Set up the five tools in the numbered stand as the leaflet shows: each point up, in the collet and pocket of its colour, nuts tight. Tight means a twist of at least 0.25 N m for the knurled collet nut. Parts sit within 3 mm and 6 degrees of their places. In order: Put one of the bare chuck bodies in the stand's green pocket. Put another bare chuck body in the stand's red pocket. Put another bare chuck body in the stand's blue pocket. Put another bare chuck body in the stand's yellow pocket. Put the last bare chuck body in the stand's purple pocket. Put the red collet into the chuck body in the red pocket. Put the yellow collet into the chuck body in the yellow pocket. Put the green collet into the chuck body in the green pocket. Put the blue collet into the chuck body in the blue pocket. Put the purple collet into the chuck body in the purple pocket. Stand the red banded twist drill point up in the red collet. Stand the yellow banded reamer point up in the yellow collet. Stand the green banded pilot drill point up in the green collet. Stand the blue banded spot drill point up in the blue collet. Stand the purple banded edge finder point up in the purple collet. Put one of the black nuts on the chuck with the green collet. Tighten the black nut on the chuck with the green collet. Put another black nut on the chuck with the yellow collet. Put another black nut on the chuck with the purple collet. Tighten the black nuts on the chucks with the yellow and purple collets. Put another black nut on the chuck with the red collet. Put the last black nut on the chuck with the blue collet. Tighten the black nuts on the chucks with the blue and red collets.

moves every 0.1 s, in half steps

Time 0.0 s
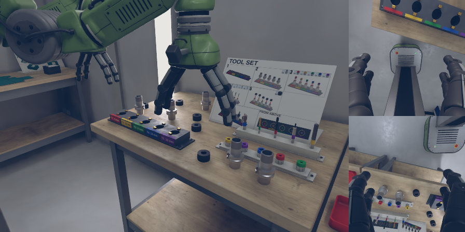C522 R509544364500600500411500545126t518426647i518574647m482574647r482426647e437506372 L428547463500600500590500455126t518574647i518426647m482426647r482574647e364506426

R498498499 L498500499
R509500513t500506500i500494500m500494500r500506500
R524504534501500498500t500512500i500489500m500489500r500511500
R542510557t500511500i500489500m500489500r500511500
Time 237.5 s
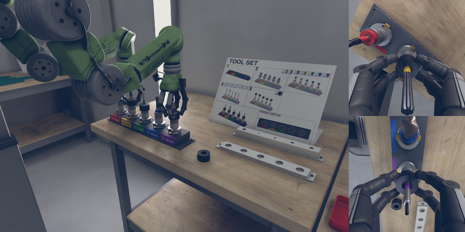C522 R497579450500600500554500584029t519477646i518522646m482522646r482478645e454534390 L451579491500600500600500505031t519523646i518476646m482476646r482524646e386533454

R498500499500392500500m500502500r500499500 L499498497500392500500t499503501
R498500499500392500500i500501500m500502500r500498500e497486497 L498498499500392500500i500499500r500501500
R499498497500392500500t500499501i500502501m500502501r500498501 L498498499500392500500e503510503
R499498497500392500500t500498501m500502501r500498501e499488497 L500498500500394500500i500499500
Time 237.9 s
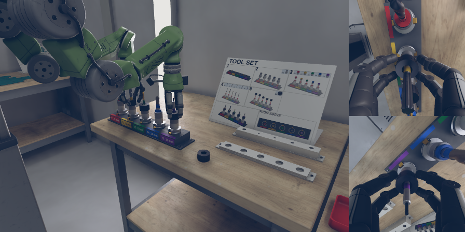C522 R497579450500600500478500597032t519476646i518524646m482524646r482476646e453532389 L451579491500600500567500574034t518525646i518475647m482475646r482525646e386535454

R498500499500394500500i500502501r500498501 L499500497499394502500
R498498499502394501500m500501500 L499498497500392500500
R499500497500392500500 L498500499500392500500
R498498499501392498500 L498500499500394500500
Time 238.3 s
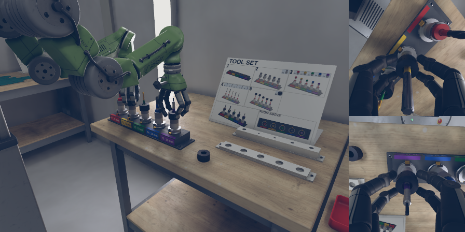C522 R497579450500600500415500553034t519475646i518525647m482525646r482475646e453530389 L451579491500600500495500600035t518525646i518475647m482475646r482525646e386536454

R498498499500394500500 L498500499500394500500
R498498499500394500500 L499498497500392500500
R499498497500392500500 L499498497500392500500
R499498497500392500500 L500498500500392500500
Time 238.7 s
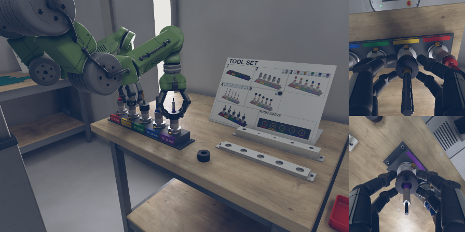C522 R497579450500600500403500477034t519475646i518525647m482525646r482475646e453528388 L451579491500600500426500567035t518525646i518475647m482475646r482525646e386537454

R499498497500394500500 L500498500500394500500
R498500499501394498500 L498500499500394500500
R498500499503392499500 L498500499500392500500
R498498499500392500500 L498498499500392500500
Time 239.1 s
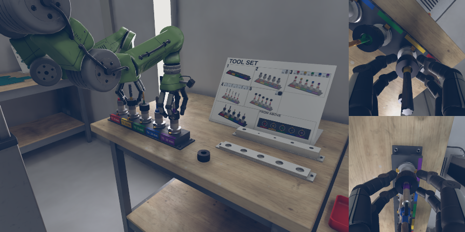C522 R497579450500600500447500415034t519475646i518525647m482525646r482475646e453526388 L451579491500600500400500495035t518525646i518475647m482475646r482525646e387537454

R498496499500392500500 L499498497500394500500
R498498499500394500500e498480499 L499498497501394498500
R499500497500394500500 L498500499501392498500
R499500497500394500500 L498500499500392500500t500498500i500503500m500502500r500498500
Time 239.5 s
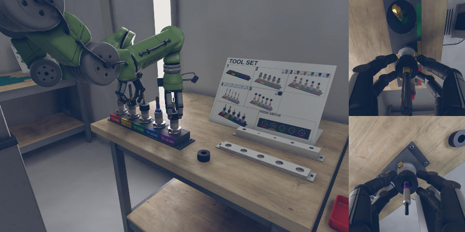C522 R497579450500600499523499403034t519475646i518525647m482525646r482475646e453522388 L451579491500600500433500425035t518525646i518475647m482475646r482525646e387538454

R498498499502392501500 L498498499500394500500t500492500i500508500m500507500r500492500
R498498499502392501500 L498498499500400500500t500488500i500512500m500511500r500488500
R499500497501394498500 L498498499500436500500t500497500i500502500m500502500r500498500
R499498497501394498500t500502500i500497500m500498500r500502500 L498498499500476500500t500496498i500507497m500507497r500494497
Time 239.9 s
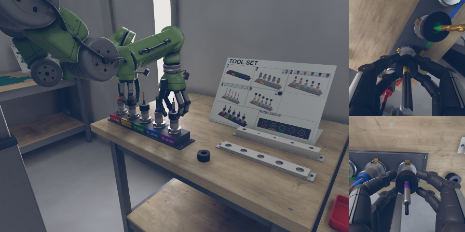C522 R497579450500600500585500447034t519475646i518525647m482525646r482475646e452520388 L451579491500600500484500401022t518519647i518481647m482480647r482519647e387538454

R498498499500394500500t500508500i500491500m500492500r500508500 Lt500490495i500516493m500516493r500485493
R498498499500400500500t500511500i500488500m500488500r500511500 Lt500484493i500523490m500523490r500477490
R498498499500436500500t500502500i500496499m500496499r500504499 L499498497t500486494r500479491
R499500497500476500500t500504497i500490495m500492496r500509496 Lt500489495i500517493m500516494r500483493
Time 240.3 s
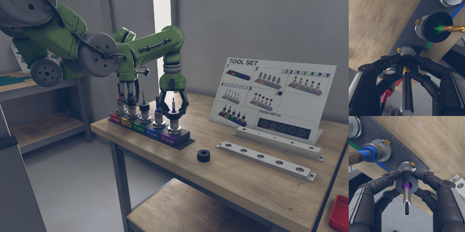C522 R497579450500600500600500502022t519481647i518519647m482519647r482481647e452517387 L451579491500600500485500401018t519517645i518483646m482483645r482517645e387538454

Rt499510495i500482491m500484492r500517492 Lt500492497i500513495m500512496r500486495
Rt499509496i500485493m500486494r500514494
Ri500487495m500488496r500513495 Lm500513495
Rt500509496i500485494m500486495r500515494 Li500514494
R498496499t500507497i500487495m500488496r500512495
R498494499
hold
Lt499490496i500517493m500516494r500484493
Lt499489495i500519492m500518492r500481492
Lt499487494i500521490m500520491r500479491
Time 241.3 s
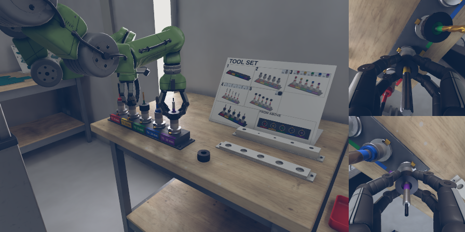C522 R497579450500600500600500502019t519483645i518517645m482517645r482482645e452517388 L451579491500600500485500401018t519517645i518483646m482482645r482517645e387538454

R499494497500522500500 L499498497501524498500
R499494497500564500500 L499498497501566498500i500521491
R498496499500596500500 L499496497500596500500t500488495
R498496499501606498500t499508497i500486495m500487495r500514495 L499496497500606500500t500489496i501518493m501517493r501482493
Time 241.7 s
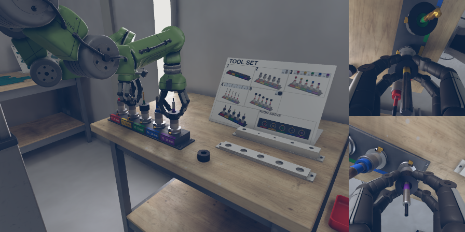C522 R497580450500600499593500463019t519482645i518517645m482517645r482482645e452519388 L451579491500600500447500415018t519516645i518483645m482483645r482517645e387538454

R499494497501606498500t499510497i500484494m500485494r500516494 L499498497500608500500t499488495i501521491m501520492r501479491
R499496497500606500500t499512495i500481492m500482492r500519492 L499498497500608500500t499488495
R498496499500608500500t500513495i500480492m500481492r500520492 L499498497500608500500i501521491m501520492r501479491
R498496499500608500500 L499498497500608500500i501521491m501520492r501479491
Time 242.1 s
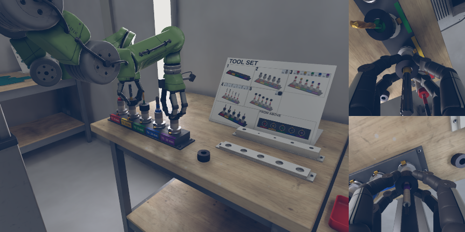C522 R497580450500600500540500408018t519483645i518517645m482517645r482483645e452522388 L451579491500600500403500478017t519517645i518483645m482483645r482517645e387537454

R498496499500608500500 L498498499500608500500
R499496497500606500500i500480491r500519492 L498498499500608500500
R499496497500608500500 L499498497500608500500
R499496497500608500500 L499498497500608500500e502502501
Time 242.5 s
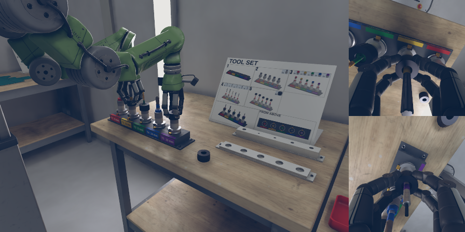C522 R497580450500600500463500407018t519483645i518517645m482517645r482483645e453525388 L451579491500600500415500553017t519517645i518483645m482483645r482517645e386537454

R498496499500608500500e501508503 L498498499500608500500
R498496499500606500500 L498496499500608500500e501498503
R499496497500606500500 L499498497500608500500
R499496497500608500500 L499498497500608500500
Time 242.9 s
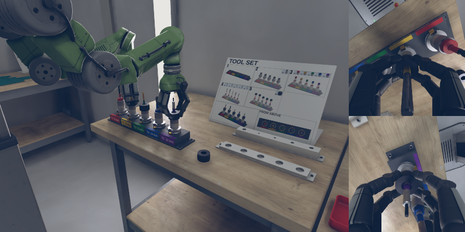C522 R497580450500600500409500460018t519483645i518517645m482517645r482483645e453527388 L451579491500600500478500598017t519517645i518483645m482483645r482517645e386537454

R500496500500608500500 L499498497500608500500
R498496499500608500500 L499498497500608500500
R499496497500608500500 L499498497500608500500
R499496497500606500500 L499498497500608500500
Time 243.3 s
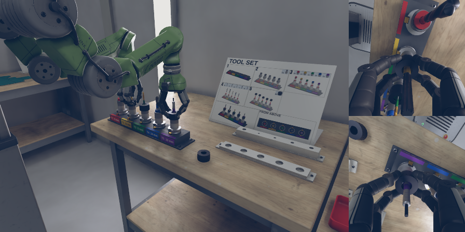C522 R497580450500600500407500537018t519483645i518517645m482517645r482483645e453530388 L451579491500600500554500584018t519517645i518483645m482483645r482517645e386535454

R499496497499606502500 L499498497500608500500
R499496497499608502500 L499498497500608500500
R499496497500608500500e503502503 L499498497500608500500e502500501
R499496497500606500500 L499498497501608498500
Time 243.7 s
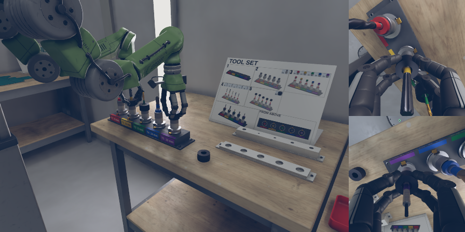C522 R497580450500600500460500592018t519483645i518517645m482517645r482483645e453532389 L451579491500600500598500521018t519517645i518483645m482483645r482517645e386534454

R499496497500606500500 L499498497501608498500
R499496497500608500500 L499498497500608500500i501520491m501519492r501479491
R499496497500608500500 L499498497500608500500i501520491m501519492r501479491
R499496497500608500500 L499498497500608500500i501521491m501520491r501479491
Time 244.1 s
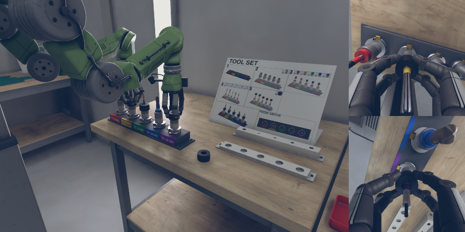C522 R497580450500600500536500593018t519483645i518517645m482517645r482483645e453533389 L451579491500600500584500445018t519517645i518483645m482483645r482517645e386533454

R499496497500606500500 L499498497500608500500i501521491m501520491r501479491
R499496497500606500500 L499498497501608498500i501520491m501520491r501479491
R499494497500584500500t499506498i500490497m500491497r500510497 L499496497501584498500t500494497i501511496m501510496r501489496
R499494497501544498500t500501500i500499500m500499500r500501500 L499496497500542500500t500501500i500501500m500501500r500499500
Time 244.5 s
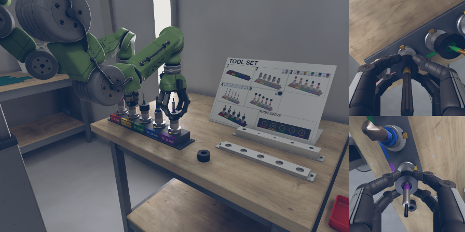C522 R497580450500600500589501546018t519483645i518517646m482517645r482483645e454535390 L451579491500600500526500403018t519517645i518483646m482483645r482518645e385531453

Rt500499500i500501500m500501500r500499500 Li500499500m500499500r500501500
Rt500499500i500501500m500501500r500499500 Lt500501500i500499500m500499500r500501500
R499498497500476500500t500498499i500502499m500502499r500498499 L499498497500476500500t500502500i500499500m500499500r500502500
R498498499500434500500t500498499i500502499m500502499r500498499 L499498497500434500500t500503500i500498500m500498500r500502500
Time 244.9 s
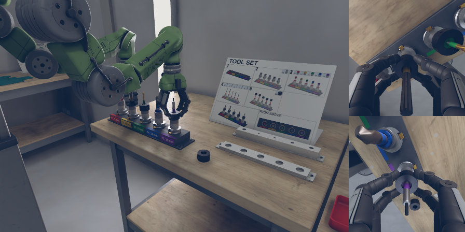C522 R497579450500600500588500547024t519480646i518520646m482519646r482480646e454535389 L451579491500600500527500404023t519519646i518480646m482480646r482520646e385531454

R498500499500404500500t500497499i500503499m500503499r500497499 L499500497500404500500t500504500i500497500m500497500r500504500
R497500497500392500500t500497500i500502500m500503500 L498500499500394500500t500502500i500497499m500498499
R499500497500392500500t500499500r500499500 L498500499500392500500i500498499m500499499r500502500
R499500497500392500500t500499501i500502501m500502501r500498501 L498498499502392501500i500498500m500499500
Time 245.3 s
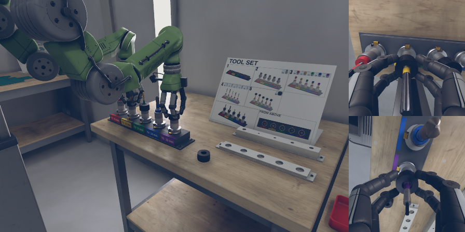C522 R497579450500600500534500594029t519477645i518522646m482522645r482477645e453534389 L451579491500600500585500447029t519522646i518477646m482477645r482523646e386533454

R498498499500392500500t499499501i500502501m500502501 L499498497502392501500t500502501m500498501r500501501
R498498499500392500500t499498501i500502501m500502501 L499500497500392500500i500498501r500502500
R498498499500392500500i500502500r500499501 L498498499500392500500t499502501
R499500497500394500500 L498498499500394500500t499502500m500499500r500501500
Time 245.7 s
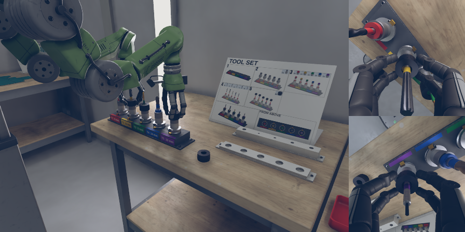C522 R497579450500600500457500590033t518476646i518524647m482524646r482476646e453532389 L451579491500600500597500523033t519524646i518475646m482476646r482525646e386534454

R498500499500394500500i500501500r500499500 L498498499500394500500
R498498499500392500500m500501500 L498500499500392500500t500501500
R498498499501392498500 L498500499500392500500
R499498497501394498500 L501498498500394500500
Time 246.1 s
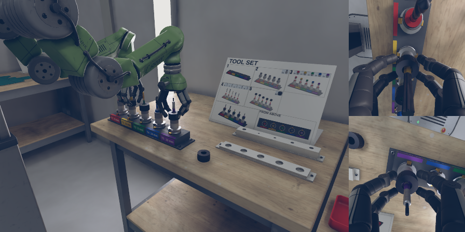C522 R497579450500600500406500533034t518475646i518525646m482525646r482475646e453530389 L451579491500600500553500585035t518526646i518475646m482475646r482525646e386536454

R499498497500394500500t500499500 L499498497500394500500
R498498499500392500500e500480500 L498498499500392500500
R498500499500392500500 L498500499500392500500
R498498499501392498500 L498500499500392500500
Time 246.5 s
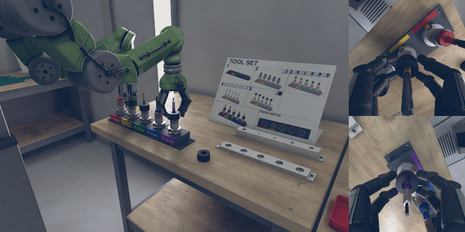C522 R497579450500600500410499457035t518475646i518525646m482525646r482475646e453526388 L451579491500600500477500597035t518526647i518475646m482475646r482525646e386536454

R499500497501394498500 L499500497500392500500
R498498499500394500500 L499498497500394500500
R498498499500392500500 L498498499500394500500
R498498499500392500500 L500498500500392500500
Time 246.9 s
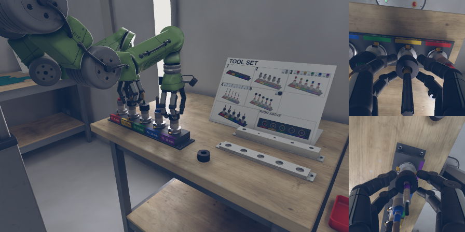C522 R497579450500600500467500406035t518474646i518525646m482525646r482475646e453524388 L451579491500600500415500553035t518526647i518475646m482475646r482525646e386537454

R499500497500392500500 L498500499500392500500
R501498498502394501500 L498500499500394500500
R499498497502394501500 L498498499500392500500
R498498499501392498500 L499498497500392500500
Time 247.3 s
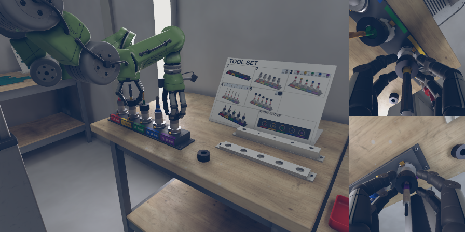C522 R497579450499600500543500410035t518474646i518525646m482525646r482475646e453521388 L451579491500600500403500477035t518526647i518475646m482475646r482525646e387538454

R498498499501392498500 L499498497501392498500
R498500499500394500500 L498500499501394498500
R498498499500394500500t500504500i500495500m500495500r500505500 L498500499500394500500t500495500i500505500m500504500r500495500
R499498497500392500500t500510500i500489500m500490500r500510500 L498500499500392500500t500489500i500511500m500510500r500489500
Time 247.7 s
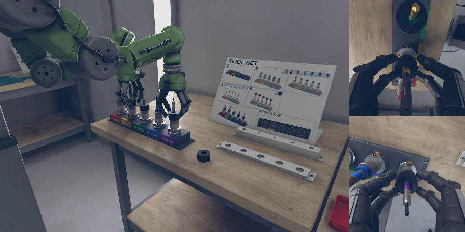C522 R497579450500600500594500466034t518475646i518525647m482524646r482475646e452519388 L451579491500600500447500415033t518525647i518476646m482476646r482524646e387538454

R499500497500416500500t500511500i500488500m500489500r500511500 L500498500500416500500t500488500i500511500m500511500r500489500
R500500500500458500500t500501500i500497499m500498500r500502500 L499498497500458500500t500498499i500503499m500502499r500497499
Rt500504498i500491496m500493497r500508497 Lt500494497i500510496m500510496r500490496
R498500499t500510495i500483492m500484493r500517493 Lt500490495i500516493m500516493r500484493
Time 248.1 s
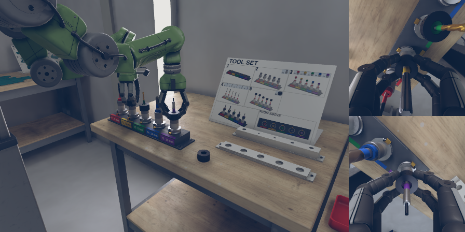C522 R497579450500600500600500505022t519481646i518519647m482518646r482481646e452517388 L451579491500600500483500401021t518518646i518481647m482480646r482518646e387538454

Rt500512495i500481492m500483493r500519492 Lt500491496i500516493r500485494
Rt500509496i500485494m500486495r500515494
Rt499508497i500486494m500488495r500514494 Lm500514495
L499494497
Lt500491496i500516493m500515494r500485493
Lt500492497i500514494m500514495r500486494
Ri500486495r500513495
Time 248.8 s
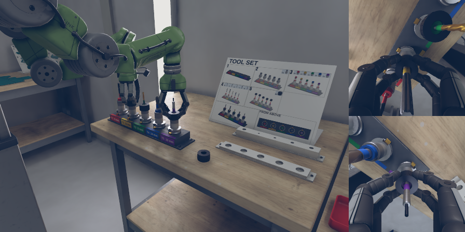C522 R497580450500600499600500504019t518482645i518517646m482517645r482483646e452518388 L451579491500600500483500402018t519517645i518483646m482482646r482517646e387538454

hold
R499496497502506501500 L500496500501506498500
R499498497500542500500 L500496500500542500500
R498498499500582500500 L499494497500584500500
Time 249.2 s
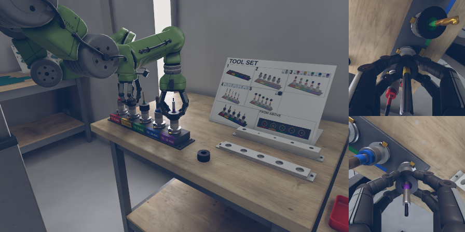C522 R497580450500600500599500484020t518482645i518518646m482517645r482483646e452518388 L451579491499600500463500407018t519517645i518483646m482482646r482518646e387538454

R498498499500604500500i500485494m500486495r500514494 L499496497500604500500t499491496i500517493m500516494r500483493
R499498497500608500500t500510496i500483493m500484494r500517493 L499496497500608500500t499489496i500519492m500518493r500481492
R499498497500608500500t500512495i500480492m500481492r500519492 L499496497500608500500t499487494i500521490m500520491r500478490
R498498499501608498500t500513494i500480491r500520491 L499496497500608500500
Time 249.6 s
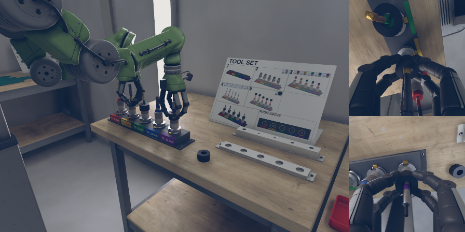C522 R497580450500600500558500419019t519482645i518517646m482517645r482483645e452521388 L451580491500600500408500460017t519516645i518483646m482483645r482517646e387538454

R498496499500608500500m500481492 L499496497500608500500
R498496499500608500500t500512495 L499494497498608499500t499488495
R498496499500608500500 L501494498498608499500
R499496497500606500500 L500496500500606500500
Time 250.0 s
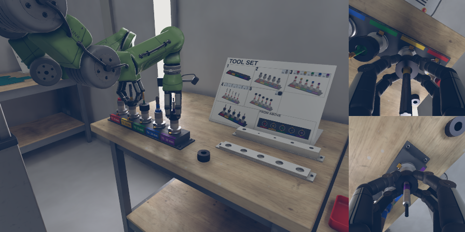C522 R497580450500600500484500401019t519483645i518517645m482517645r482483645e452524388 L451580491500600500407500537017t519516645i518483645m482483645r482517646e387537454

R499498497500606500500 L499496497501606498500
R499498497500608500500 L499496497501608498500e500502500
R499496497500608500500e503508503 L499494497500608500500
R499496497500608500500 L499494497500608500500e501498503
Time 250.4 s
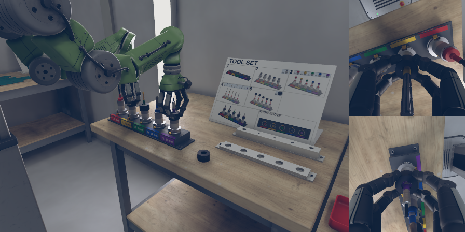C522 R497580450500600500419500442018t519483645i518517645m482516645r482483645e453527388 L451579491500600500461500592017t519516645i518483645m482483645r482517646e386536454

R500498500500608500500e503506505 L501496498500608500500
R499496497500608500500 L499496497500608500500e502500501
R499496497500606500500 L499496497500606500500
R499498497500608500500 L499496497500608500500
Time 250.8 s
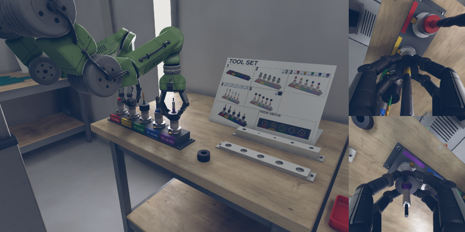C522 R497580450500600500401500516018t519483645i518517645m482516645r482483645e453529388 L451580491500600500537500593017t519516645i518483645m482483645r482517646e386536454

R499498497500608500500 L499494497500608500500
R499496497500608500500 L499494497501608498500
R499498497499606502500 L499496497501608498500
R499498497499608502500 L499496497500608500500
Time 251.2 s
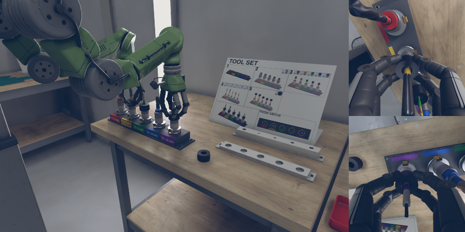C522 R497580450500600500442500581018t519483645i518517645m482516645r482483645e453531389 L451580491500600500592500539017t519516645i518483645m482483645r482517646e386535454

R499496497500608500500e503504503 L499496497500606500500e503498503
R499496497500608500500 L499496497500606500500
R499498497500608500500 L499494497500608500500
R499498497500606500500 L499494497500608500500
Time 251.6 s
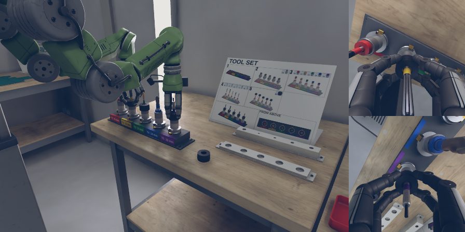C522 R497580450500600500517500599018t519483645i518517645m482516645r482483645e453533389 L451580491500600500593500462017t519516645i518483645m482483645r482517646e386534454

R499496497500606500500 L499496497500608500500
R499496497500608500500 L499496497500608500500
R499498497500608500500 L499494497501608498500
R499496497500600500500t499509497i501485494m501486494r501516494 L499494497501600498500t499491497i501516494m501515494r501483494
